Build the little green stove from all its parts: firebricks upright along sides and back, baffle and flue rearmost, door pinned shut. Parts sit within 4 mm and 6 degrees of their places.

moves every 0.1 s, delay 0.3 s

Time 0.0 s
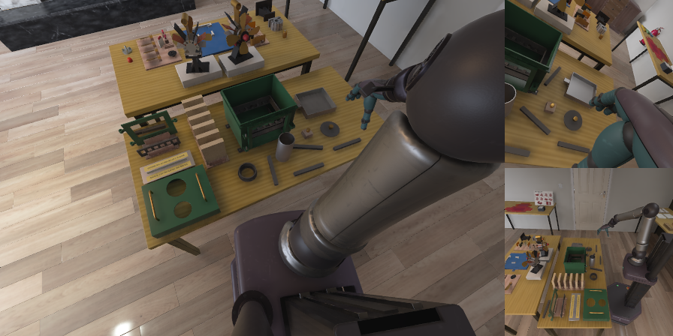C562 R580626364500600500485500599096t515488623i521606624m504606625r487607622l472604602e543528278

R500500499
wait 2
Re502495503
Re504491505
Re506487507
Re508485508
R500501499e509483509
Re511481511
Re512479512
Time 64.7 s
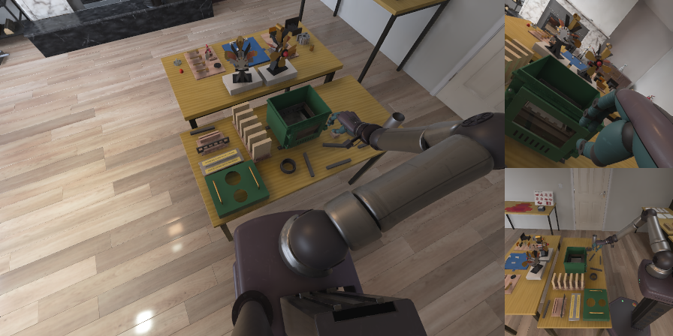C562 R587686397482591538462458582016t515531625i524563625m506563626r490540566l479539560e606580304

B534478500
R500501502 B543472500
B549468501
B553465501
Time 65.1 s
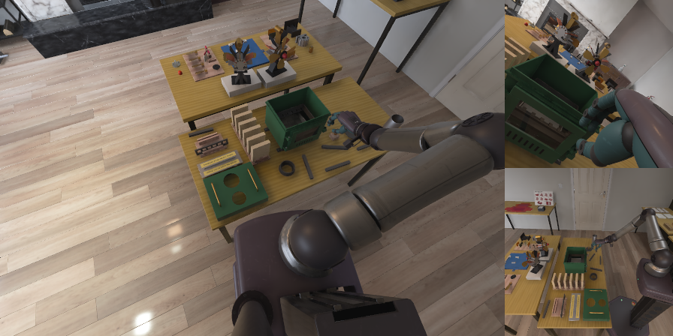C562 R588685398482591539462458582016t515531625i524563625m506563626r490540566l479539560e606580305

B556463501
B557462500
B557462500
B554464500
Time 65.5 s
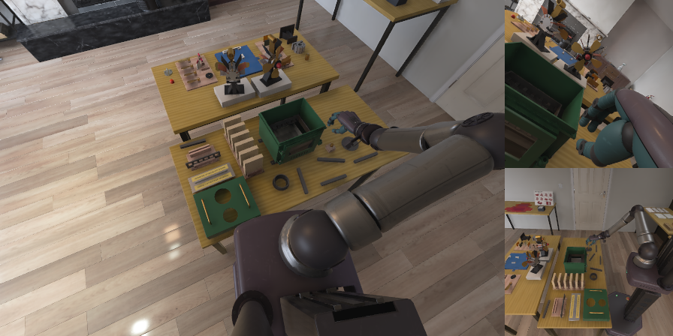C562 R587686397482591538462458582016t515531625i524563625m506563626r490540566l479539560e606580304

B550467500
B544471500
B537476501
B528482501
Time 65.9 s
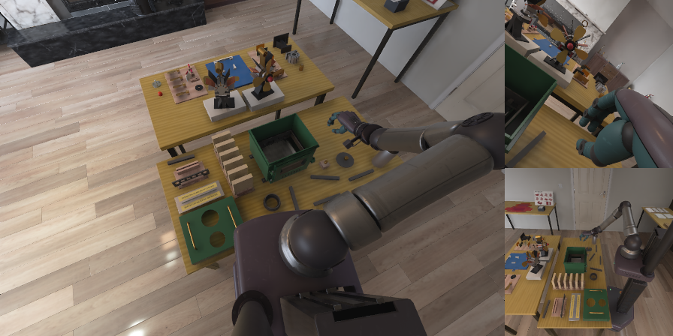C562 R587686397482591538462458582016t515531625i524563625m506563626r490540566l479539560e606580303

B518489500
B508495500
hold
hold
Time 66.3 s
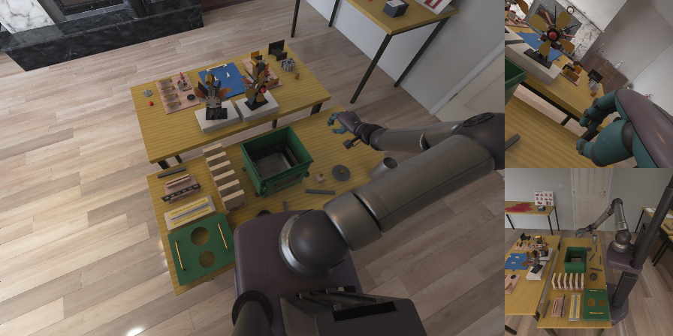C562 R587686396482591538462458582016t515531625i524563625m506563626r490540566l479539560e605580302

hold
hold
hold
hold
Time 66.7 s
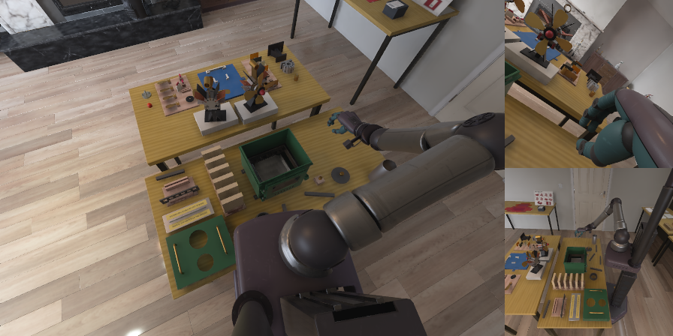C562 R587685397482591538462458582016t515531625i524563625m506563626r490540566l479539560e606580304

hold
hold
Rt500496501i499505502m500497498
Rt500484502i498519503m499487487
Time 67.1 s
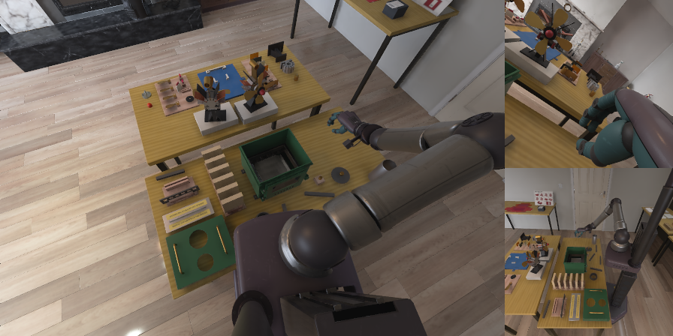C562 R587686397482591538462458582016t515531625i524563625m506563626r490540566l479539560e606580304

Rt500469501i495532501m499482469
Rt500463498i496535497m500485458
Rt500472496i494524495m501495469
Ri495511496m501499484
Rm500499494
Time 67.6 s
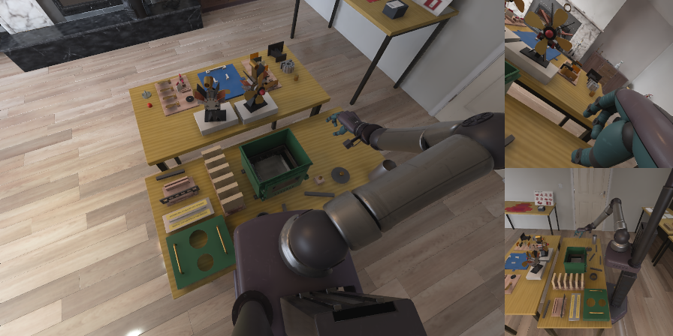C562 R587686397482591538462458582043t515509627i521589628m505546602r490540566l479539560e606580304

Rm500500495
hold
hold
hold
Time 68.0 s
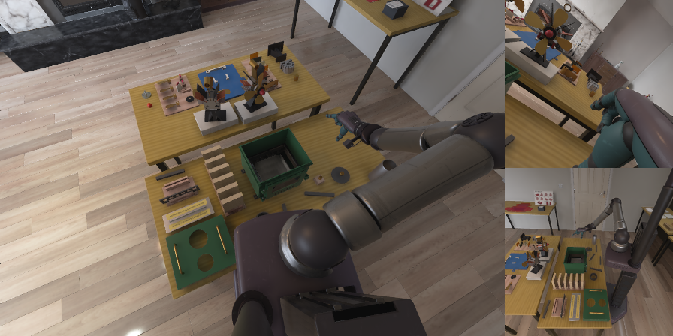C562 R587686397482591538462458582069t515488623i515602625m506542577r490540566l479539560e606580304

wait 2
R499497496497501502500t500517501i500489500
R499496492494502505500
R498499485491503508500t500515501i500490500
R498506480489504510500t500513500i500490499
R498515474487505511500t500514500i500488500
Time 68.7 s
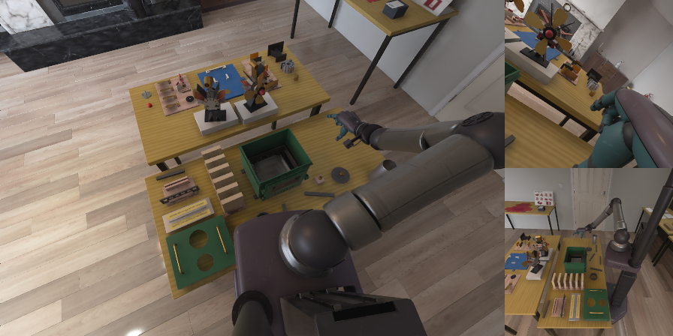C562 R587686397482591537462459583057t515497624i515595626m506543574r490540566l479539560e606580304

R498522470486505512500t500513500i500488500
R498529467486505513500t500511500i500488500
R498533466486505513500t500509500i500488500e506516504
R498536467487505513500t500504500i500496500
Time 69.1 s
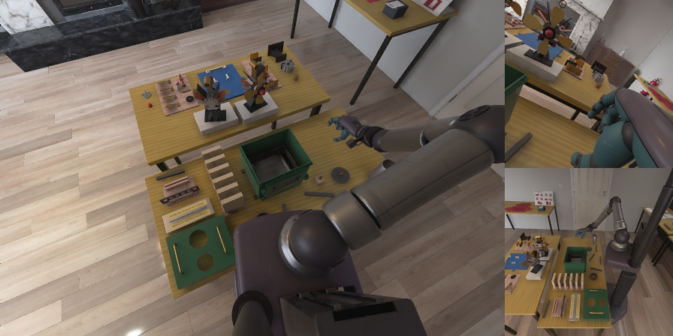C562 R587689389472593526471467590030t515517624i515579625m506543574r490540566l479539560e603577306

R498538467488505512500t501503499i501494499m500500499l500500499
R498539468488505512500t501503500i500496500m500501500l500499500
R497540468489505512500t500504499i500494499l500500499
R497540470489504512500t501511497i501489497m500500497r500500497l500500498
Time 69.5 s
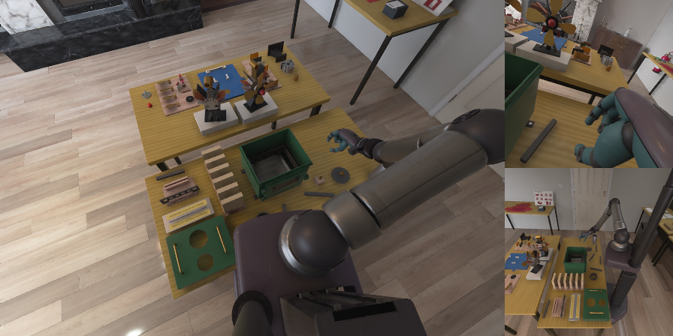C562 R586700379460591514480477595017t515524624i515570625m506543574r490540566l479539560e605583307

R497541471489504511500t500501500i500498500m500499500r499500500l501500500e508533505
R498541473490504511500t500506499i500494499m500500499r500500499l500500499e508535504
R498540476490504510500t499498501i499502501m500500502r500500501l500500501e507536504
R499537479491504510500t500496501i499505501r500500501l500500501
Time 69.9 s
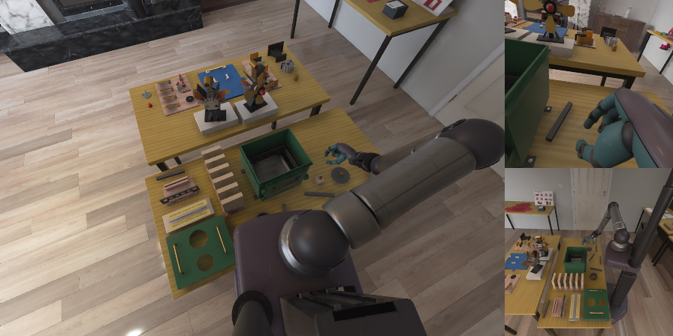C562 R585711370451587507487485598006t516532622i516561623m506544572r490540564l479539558e607589308

R499534483492503509500
R499529487494503508500
R499523491495502506500
R499515494
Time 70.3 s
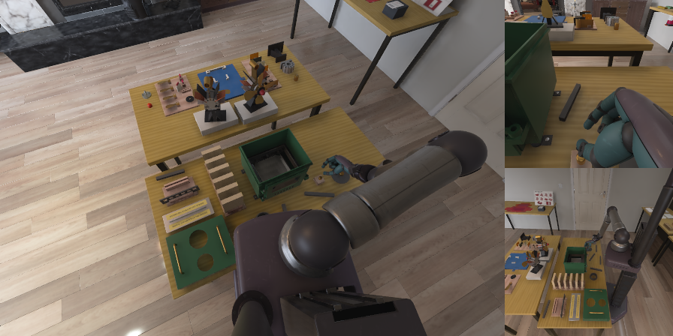C562 R584724362440580499493496600011t515528624i515565625m506543574r490540566l479539559e609603310

R499507497
hold
hold
hold
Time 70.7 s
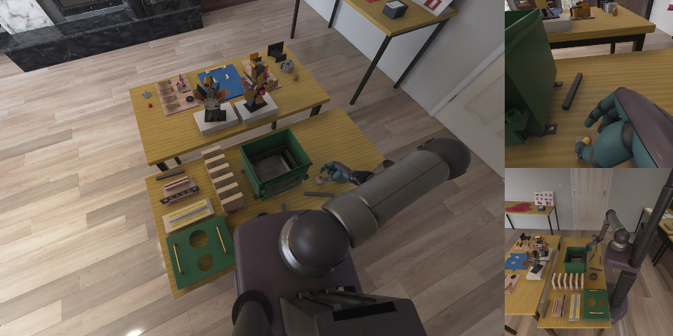C562 R584730360436577497494500600013t515527624i515566625m506543574r490540566l479539560e609609312

R499506499
R500512499500501500500
R500518499
R500518499
R499513499e501515499
Re501509499
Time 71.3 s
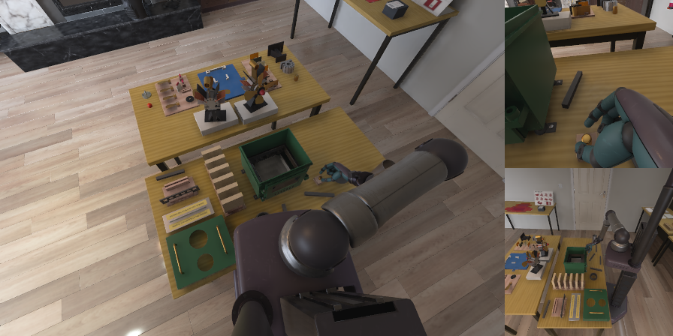C562 R584732360436577497495500600013t515527624i515566625m506543574r490540566l479539560e609611312

hold
hold
hold
Rt500504500i500496500
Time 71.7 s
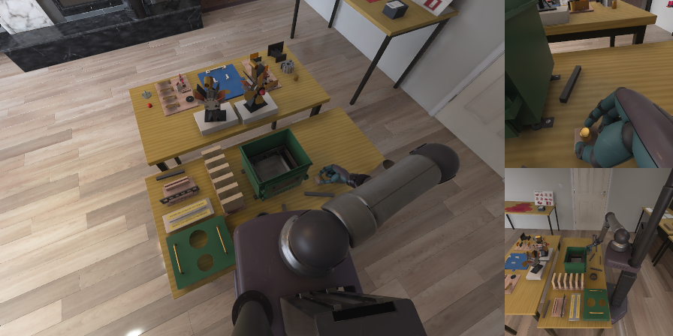C562 R584737360436576497495500600013t515527624i515566625m506543574r490540566l479539560e609615312

hold
Rt500504500i501495500
Rt500504500i501495500
Ri500495500
Rt500501500i499500500
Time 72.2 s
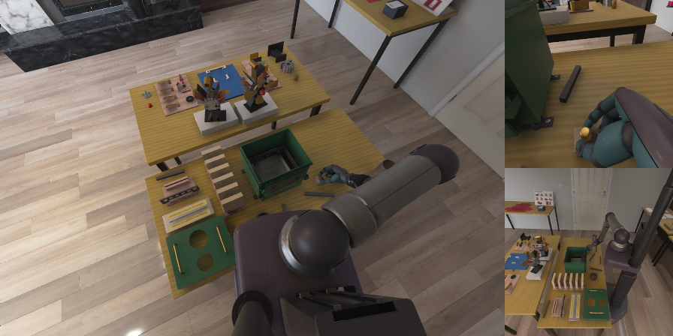C562 R584737360436576497495500600008t515530624i515563625m506543574r490540566l479539560e609615312

Rt500503499i500495498
Rt501508498i502491497m500500497r500500497l500501498
Rt501512496i502487495l501500497
Ri502488496m500500497r500500497l501501497
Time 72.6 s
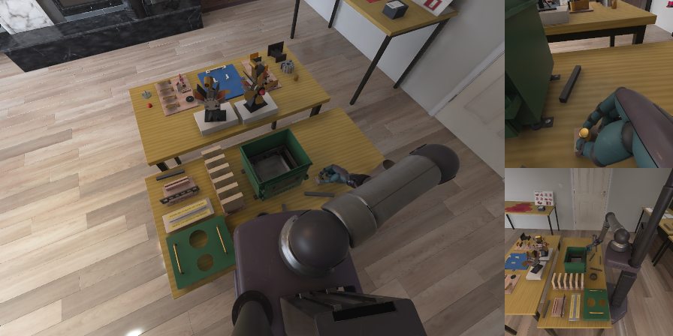C562 R584737360436576497495500600006t515532624i515561626m506543574r490540566l479539560e609615312

R499496499t501512496i502488496m500500497r500500497l501501498
R500489499m500500497r500500497l501500498
R500482499m500500497r500500497l500500498
R500477499m500500497r500500497l500500498
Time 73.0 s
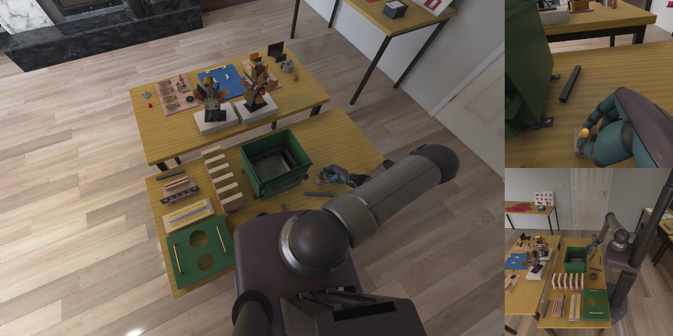C562 R584737360436576497495500600004t515533624i516559625m506544571r490540563l479540557e609615312

R497471496500504500500e504471489
R492462491500511500500m500500497r500501497l500501498e509462475
R485454483500518500500
R479447475500523500500m500500497l500501498
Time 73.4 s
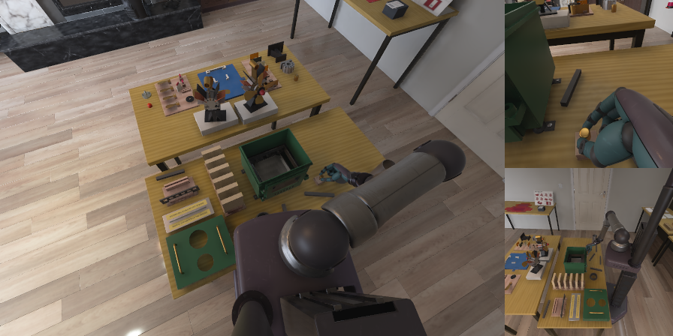C562 R584732360436577497495500600004t515533624i516559625m506544567r490540559l479540554e609611312

R474445470500526500500
R472448467500528501500m500501498r500502499l500501499
R472459470500526501500
R475475477499522501500
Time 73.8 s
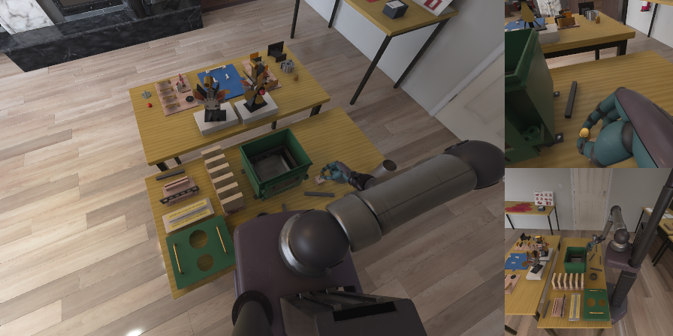C562 R580718356437577510514500599004t515533624i516559625m507544564r490541557l478541552e613598302

R476489490499516500500
R473498504
R471502513
R472503516
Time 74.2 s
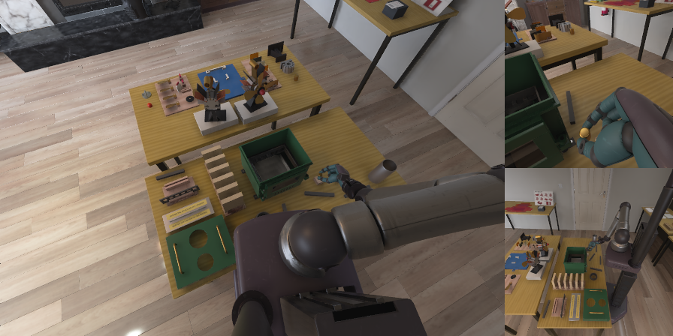C562 R573706348441576526541500591004t515533624i516559625m507545563r490543556l478542551e616588284

R478503513
R486501508
hold
hold
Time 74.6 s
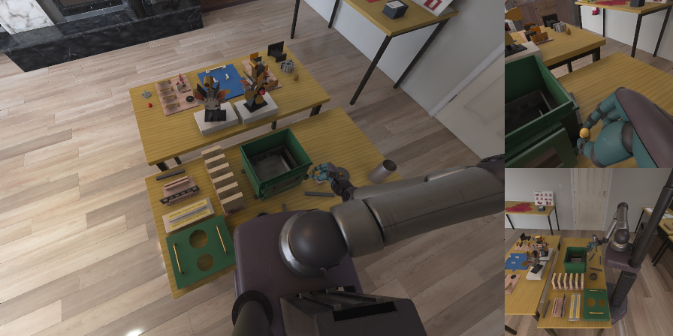C562 R565706351443577529546500589004t515533624i516559625m507545563r490543556l478542551e615589288

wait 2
R499502500
R499504500
R499506500
R500506500
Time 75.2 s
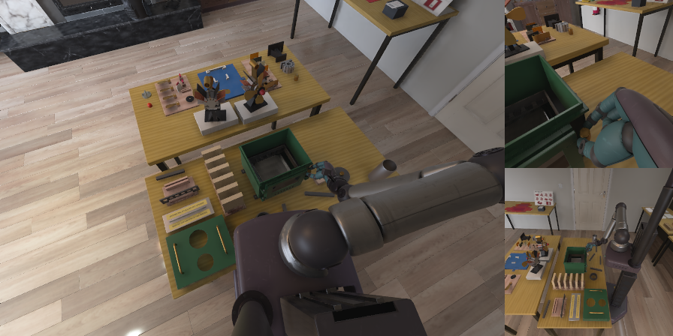C562 R562706353443577529546500589004t515533624i516559625m507545563r490543556l478542551e615590292

R500506500
R500506499
hold
hold
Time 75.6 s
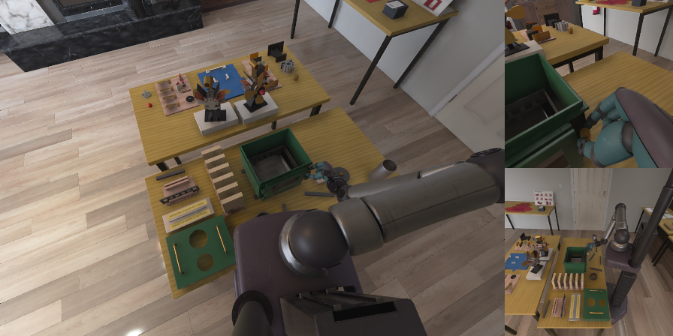C562 R562708353443577529546500589004t515533624i516559625m507545563r490543556l478542551e615592293

hold
hold
hold
hold
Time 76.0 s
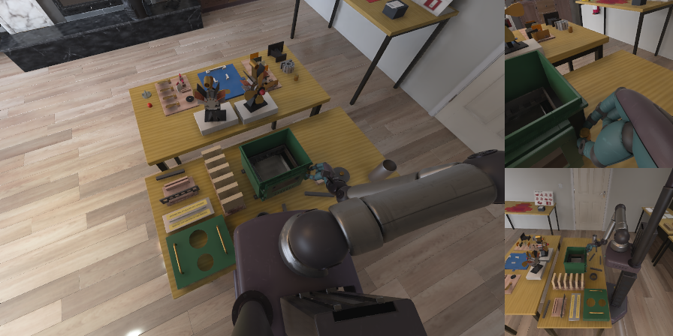C562 R562709353443577529546500589004t515533624i516559625m507545563r490543556l478542551e615593293

R499502500
R499505500
R499508500
R499510499t502512497e503513499
R499510499
R499510499
hold
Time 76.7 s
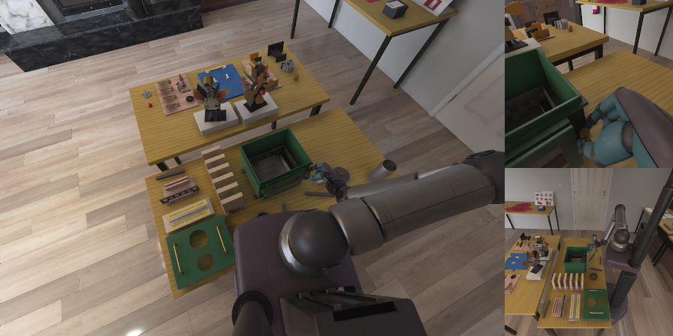C562 R562711353443577529546500589004t515533624i516559625m507545563r490543556l478542551e615595294

hold
hold
hold
hold
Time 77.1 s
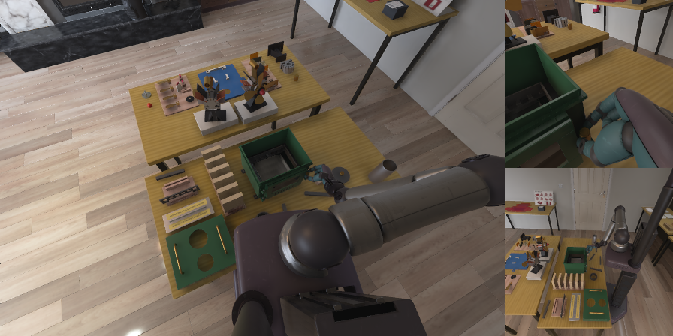C562 R562714353443577529546500589004t516533624i516560625m507545563r490543556l478542551e616599293

hold
R499500500
R499501500
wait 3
Rt502509497i501491497
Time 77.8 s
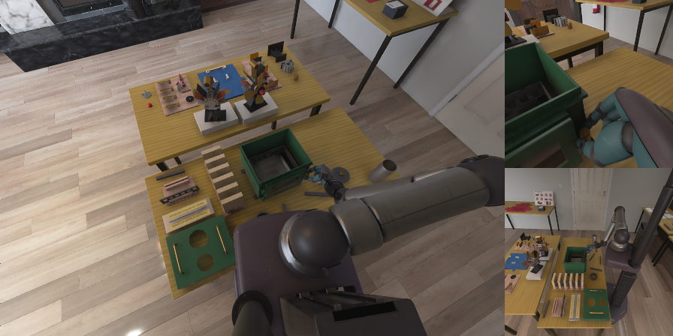C562 R562714353443577529546500589004t516533624i516560625m507545563r490543556l478542551e616599294

R500499499t500503499i500497499
Rt500499500i500501500
R500498499t500497500i500503500
R503495498
R506490496
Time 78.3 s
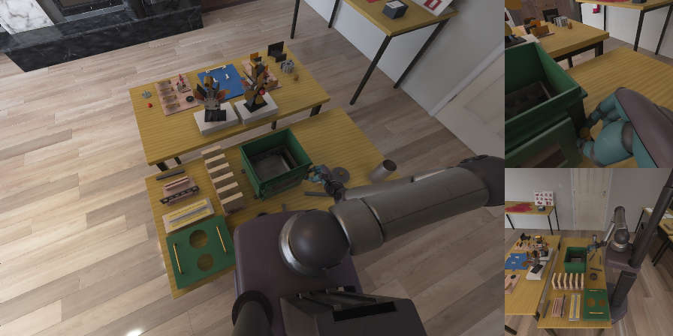C562 R562714353443577529546500589005t516533624i516560625m507545563r490543556l478542551e616599294

R509486494m500500502r500499501l500499501
R511484493r500497503l500500503
R514481492i500501500m500499507r500498506l500499504
R517477490i499501500m500499504r500499504l501498506
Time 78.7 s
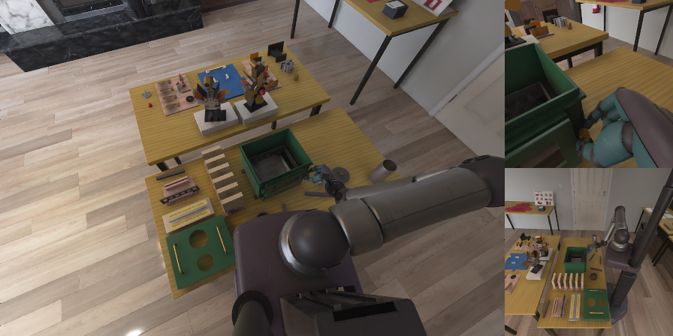C562 R563713353443577529546500589009t515530624i516563625m507545563r490543556l478542551e616598292

R521470488m500499507r500500503
R525464485m500500505r500500502l500500502
R528461484m500500505r500500502l500500502
R528461484r500500502
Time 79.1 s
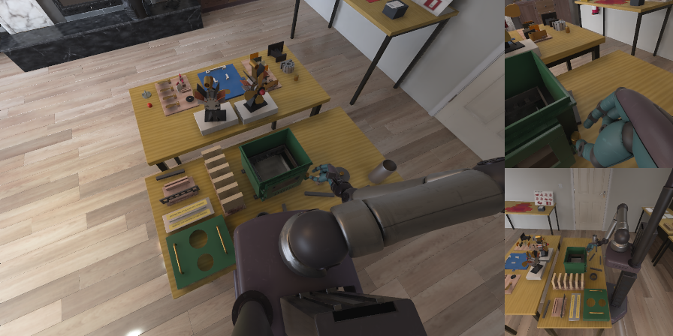C562 R568707350443577529546500589009t516530624i515564625m507544568r490540561l478540557e616588285

R524466486r500500502
R519473489r500500502
R512483493
hold
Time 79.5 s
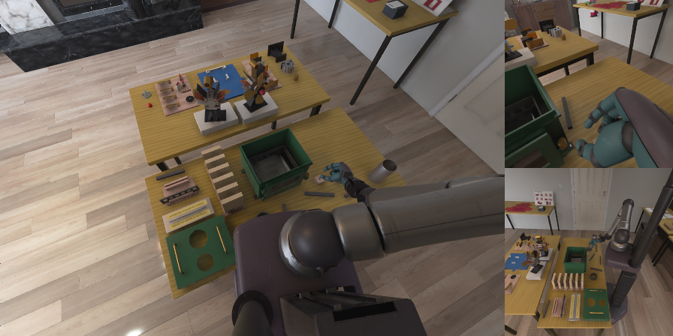C562 R576695346443577529546500589009t516530624i515564625m507543574r490540564l478540559e612575275

hold
hold
hold
R496494501494499498500t500493500i500506500e491486504
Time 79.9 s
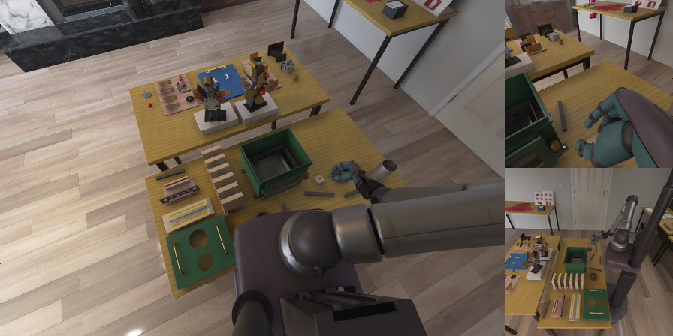C562 R580690344443577529546500589009t516530624i515564625m507543574r490540565l478540559e610571272

R491488502488499495500t500481500i500518500e479470514
R483483503478498491500t500476500i500523500
R475482503470498489500
R464484503466498487500
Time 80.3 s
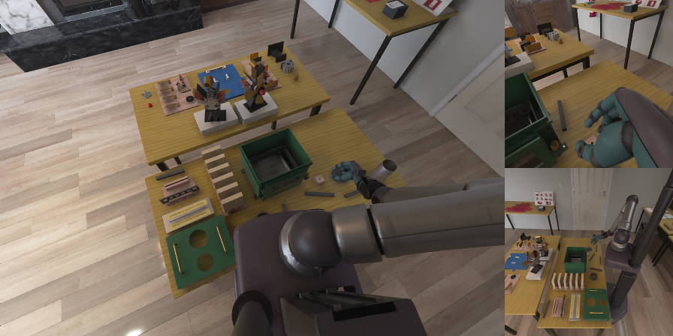C562 R580688344444579525545503589019t515523624i515571626m507543574r490540565l478540559e607567273

R454485502466498486500
R446487500474499489500
R442489499484500493500
R440491497493502496500e420475544
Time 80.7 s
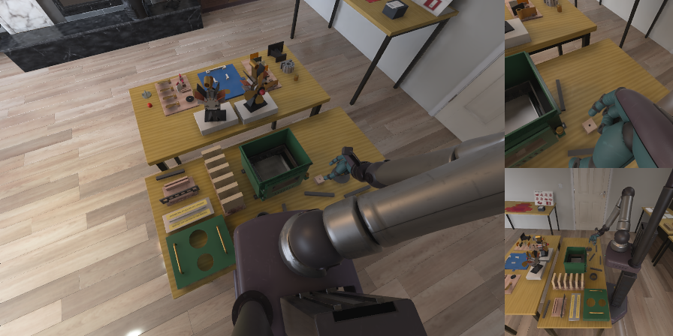C562 R573684344453588501545523586045t515505624i515588625m507543574r490540565l478540559e596554283

R437494496499502498500e424483536
R434496495503503499500e428489530
R430498495505504500500e429494526
R428500494506505500500e427498524
